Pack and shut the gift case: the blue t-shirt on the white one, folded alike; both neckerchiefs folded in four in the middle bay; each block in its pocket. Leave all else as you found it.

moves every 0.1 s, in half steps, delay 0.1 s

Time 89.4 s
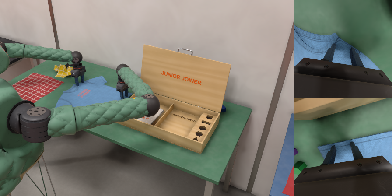C535 R464794681500600500451500413045e504724562 L378794729500600500549500587045e258711699

L499504497500500500496
L499504497500500500508
R499504497500500500508 L499504497500500500497
hold
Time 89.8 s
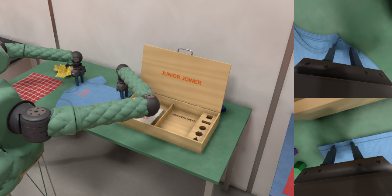C535 R464794681500600500451500413045e504724562 L378794729500600499549501587043e258711699

hold
R499504497502500501497
L499504497502500501497
hold
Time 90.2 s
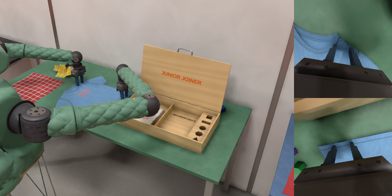C535 R464794681500600501451500413040e504724562 L378794729500600500549500587036e258711699

R499504497500500500496 L499504497500500500497
hold
R499504497500500500497 L499504497500500500497
hold
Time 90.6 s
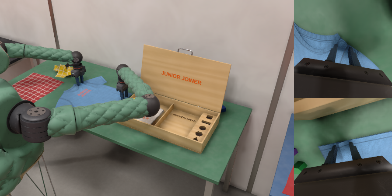C535 R464794681500600500451500413036e504724562 L378794729500600499549501587031e258711699

R501504498500500500497 L499504497500500500497
hold
R499504497500500500497 L499504497502500501497
hold
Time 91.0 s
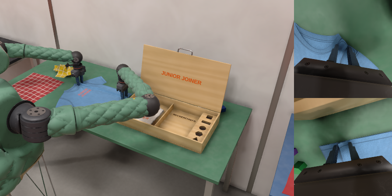C535 R464794681500600500451500413030e504724562 L378794729500600500549500587025e258711699

R499504497500500500497 L499504497500500500497
hold
R499504497500500500497 L499504497500500500497
hold
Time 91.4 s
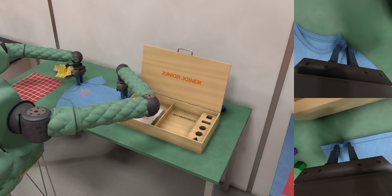C535 R464794681500600500451500413025e504724562 L378794729500600499549501587020e258711699

R499504497500500500497 L499504497500500500497
hold
R499504497499500502497 L498504496500500500497
hold
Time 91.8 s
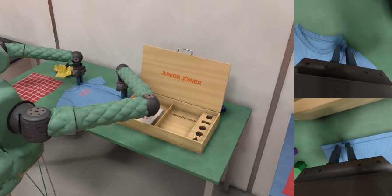C535 R464794681500600500451500413019e504724562 L378794729500600499549501587014e258711699

R499504497500500500497 L499504497502500501497
hold
R501504496500500500497 L499504497500500500497
hold
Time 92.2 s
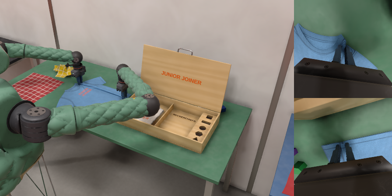C535 R464794681500600500451500413014e504724562 L378794729500600500549500587009e258711699

R499504497500500500497 L499504497500500500497
hold
R501504496500500500497
hold
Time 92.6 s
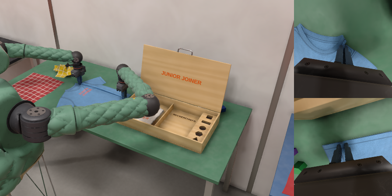C535 R464794681500600500451500413008e504724562 L378794729500600499549500587004e258711699

hold
R499504497500500500497
hold
hold
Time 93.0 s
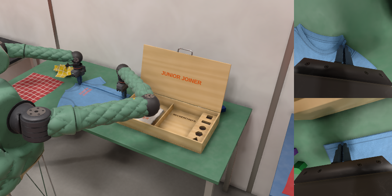C535 R464794681500600500451500413004e504724562 L378794729500600500549500587004e258711699

hold
R499492497499500502497 L498492499500500500497
R501478498 L497478501
R500460500 L497460501
R499444502501498498504 L499444502502500501504e511478502
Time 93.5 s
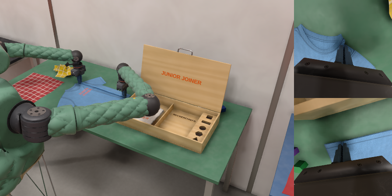C535 R464791682499600500451499413003e504722562 L378791730500600499549501587003e257710699

R501436503 L498436503e512478503
R503434507500500500500 L500432507500500500500e513480502
R504436512e492488516 L501434513e515480503
R504438515e490478522 L504436515
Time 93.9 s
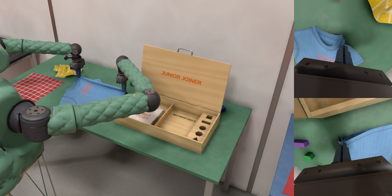C535 R464777684500600500451500413003e504716563 L378777732500600500549500587003e257703699

R504440515 L506438516
R505430518 L505432518
R506434516 L503434517
R506436516 L506436516e525478502
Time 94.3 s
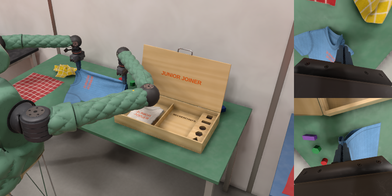C535 R466762688500600500451500413003e503710566 L379762736500600499549500587003e258699699

R505436518 L508436517e529478503
R507436519 L507436519e529482503
R508436517 L507434519e528482502
R508436517 L507436519e532480502
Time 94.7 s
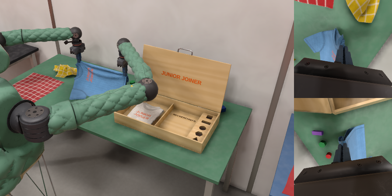C535 R467751692500600500451500413003e501703570 L380751740500600499549501587003e260692698

R507436519 L508434517
R508436517 L508434517
R506438516e478478533 L508436517
R506436516e477472531 L508436517
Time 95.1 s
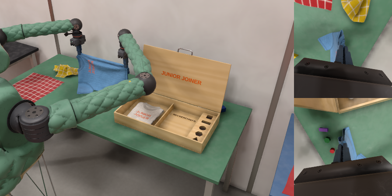C535 R468737697500600500451500413003e498697574 L382737745500600499549501587003e263687698

R508436517e475474534 L508436517
R511434517e474478536 L508436517
R509438516e473480537 L509436516
R508438517e471478536 L509436516
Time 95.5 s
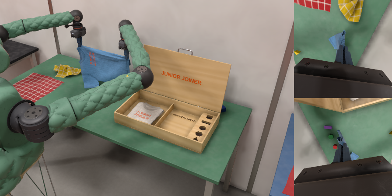C535 R470724701500600500451500413003e495690578 L384724749500600499549501587003e268682698

R508436517e470476535 L508434517
R508436517e467476538 L509436516
R510442514e469476537 L510444514
R509452511 L508450513
